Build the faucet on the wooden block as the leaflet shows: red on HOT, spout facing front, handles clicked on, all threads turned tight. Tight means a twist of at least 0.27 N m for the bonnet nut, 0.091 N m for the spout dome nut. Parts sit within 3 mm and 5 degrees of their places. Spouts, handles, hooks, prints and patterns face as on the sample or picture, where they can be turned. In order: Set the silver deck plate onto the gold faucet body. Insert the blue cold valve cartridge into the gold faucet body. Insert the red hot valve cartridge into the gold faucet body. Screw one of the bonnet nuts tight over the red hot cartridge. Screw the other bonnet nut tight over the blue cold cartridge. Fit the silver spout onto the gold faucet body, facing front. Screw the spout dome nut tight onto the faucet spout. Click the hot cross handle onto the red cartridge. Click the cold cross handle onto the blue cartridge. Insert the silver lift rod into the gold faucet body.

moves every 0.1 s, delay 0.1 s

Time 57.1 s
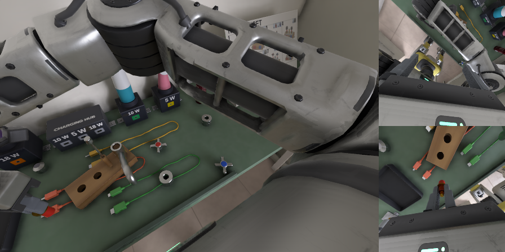C550 R421589268500600499600500499013e483519302 L456510270500600500548499588110e401480231 E470550

hold
R500500500
B500500499
B504500489
B509500472
B515499455
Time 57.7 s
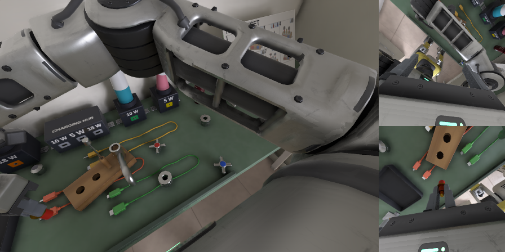C550 R421589268500600500600500499013e483519303 L456509270500600501548499588110e401480231 E470550

R500501503 B518499446
L501500502 B517499448
B513500459
B507500477
R500499498
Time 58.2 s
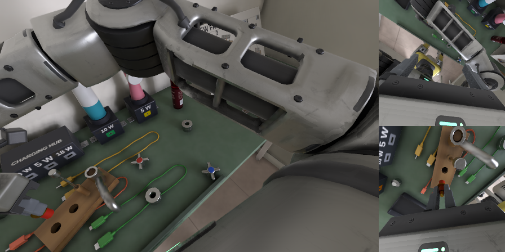C550 R421589268500600499600500499013e483519302 L456510270500600500548500588110e401480231 E470550

L499500498
hold
R500500500
hold
hold
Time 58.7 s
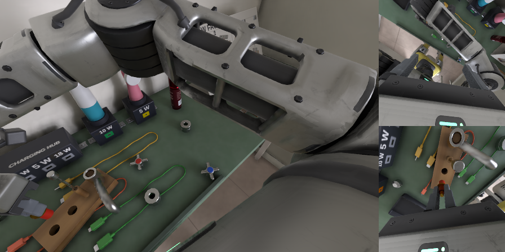C550 R421589267500600499600500499013e483519302 L456510270500600500548499588110e401480231 E470550

R500497500 L500498500500499500500
R500485500 L500486500500496500500e506492496
R502471501 L500473500500492500500e514482489
R509460503 L501463499500489500500e519479488
R518456506 L501459499500488500500e520482492
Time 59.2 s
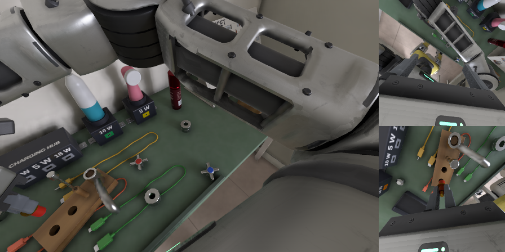C550 R423578268500600500600500499013e486513304 L456500270500600500538499592110e406474228 E470550

R530464511 L500465500500490500500e520483493
R541476515 L500476500499493500500e519484488
R548489517 L500488500e512489490
R551497518 L500496500500499501500
R551502519
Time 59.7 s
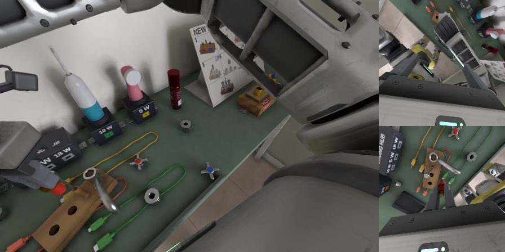C550 R447567277499600500600501499013e503503318 L456488270500600500528500596110e413468224 E470550

R551503519
R551502518
R551502518
R551502519
R551502520
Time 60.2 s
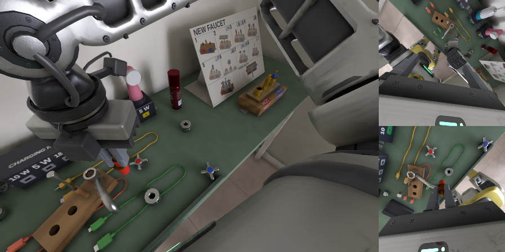C550 R474567287499600500600501499013e529503330 L456488270500600500528500596110e413468224 E470550

R550502521
R549502523
R548502525
R547502527
R546502530
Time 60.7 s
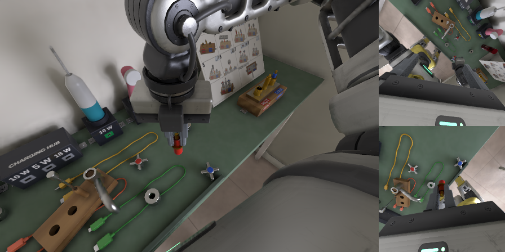C550 R497568299499600500600501499013e562509332 L456488270500600500528500596110e413468224 E470550

R545502531
R543502533
R541502535
R539502538
R538502539
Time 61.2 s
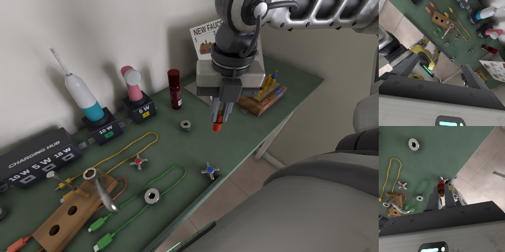C550 R519569317499600500600501499013e592520320 L456488270500600500528500596110e413468224 E470550

R536502541
R535502543500500500500
R533502544
R531502545
R529502547
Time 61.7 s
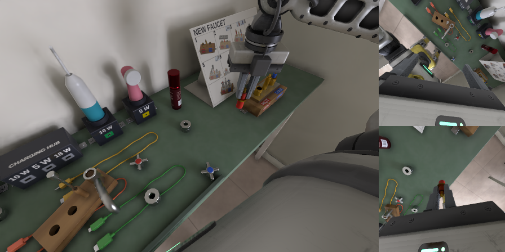C550 R537570339499600499600501499013e603527310 L456488270500600500528500596110e413468224 E470550

R528502548
R527502548
R527501548
R527501548e490494509
R527502548e488493513
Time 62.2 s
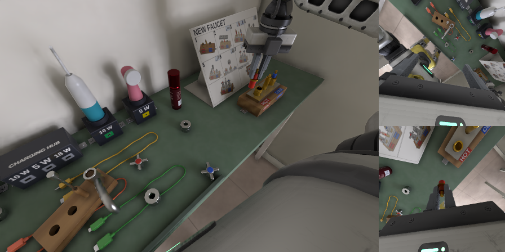C550 R552570364499600499600501499013e601526312 L456488270500600500528500596110e413468224 E470550

R526501549e485492515
R526503548
R525508546
R522516541
R514524527
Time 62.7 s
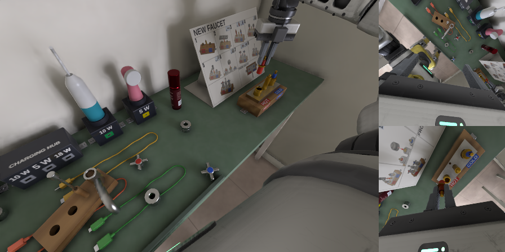C550 R566575390499600499600501499013e591524321 L456489270500600500528500596110e413468223 E470550

R506529512
R501522503
R499511501
hold
R499501500
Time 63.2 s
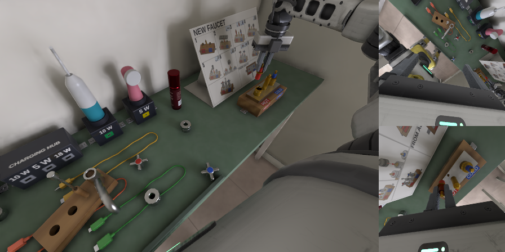C550 R567583391500600499600500499013e589526323 L456489270500600500528500596110e413468224 E470550

hold
R500500500
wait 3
R500500492
R500500483
R501500478
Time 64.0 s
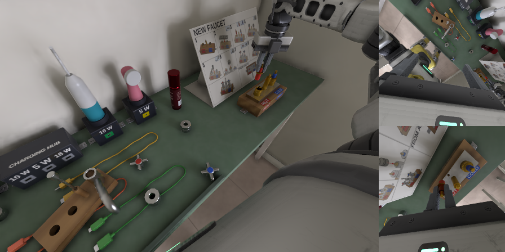C550 R567583389500600499600500499013e593527320 L456489270500600500528500596110e413468223 E470550

R500500477
R500504480
R500508485
R500513492
R500516497
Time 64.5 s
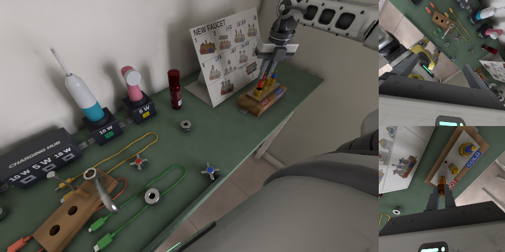C550 R567586379500600500600500499013e599528314 L456489270500600500528500596110e413468224 E470550

R500518500
R501519500
R501520499
R501518499
R501512499
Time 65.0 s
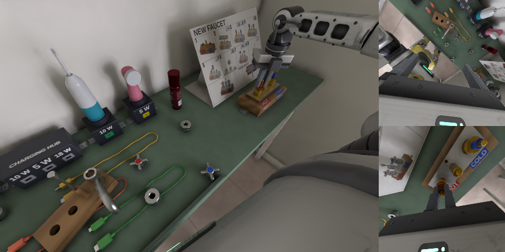C550 R567594379500600500600500499013e599530315 L456489270500600500528500596110e413468224 E470550

R501511499
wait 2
R501513499
R501514499
R501515499
hold
L501500503500500500500
hold
R501514499
R501508499
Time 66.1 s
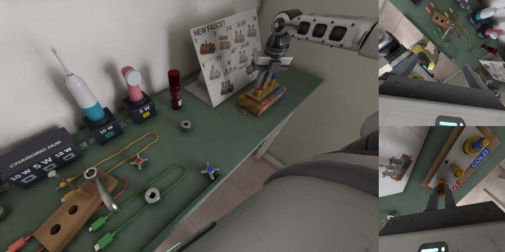C550 R567594380500600500600500499013e599530315 L456489270500600500528500596110e413468224 E470550

R501502499
R501500499
R501500499499500500510
hold
hold
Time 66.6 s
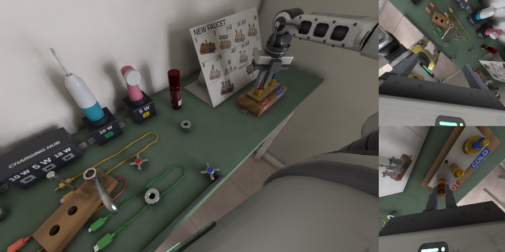C550 R567594379500600500600500499023e599530314 L456488270500600500528500596110e413468223 E470550

hold
R499498501
R499485501
R498471499500499500500
R492464492500495500500
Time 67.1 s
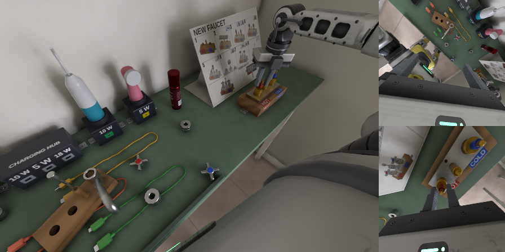C550 R567587379500600500600500500023e599529314 L456489270500600500528500596110e413468223 E470550

R484466483500491500504
R475479473500487500500
R468495467499483500503
R465503464499481500500
R464504463500481500503
